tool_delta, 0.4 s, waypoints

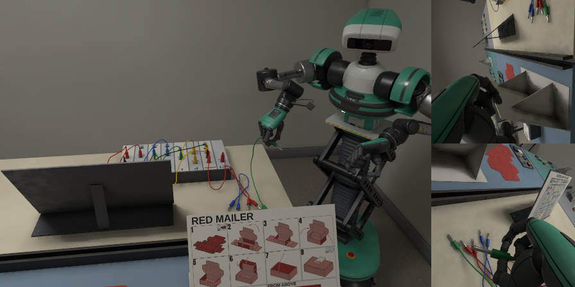R 210 680 1244, -4 100 3, -76 -1 -65, 1, tips 18 35 106, 21 57 107, 7 45 63, -10 43 56, -22 42 51. L 457 649 979, -30 59 -75, 93 0 -36, 18, tips 17 -24 107, 17 -70 108, 6 -43 74, -10 -40 66, -21 -39 60. Base. Camera 924, 0 48 88, 100 0 0

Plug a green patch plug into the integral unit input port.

R476502422496475474499t501507497i499493497m500500499r500501500l501500501 L511482491506499504501t500500500i500500500m500500499r500501500l500500500 B500500500
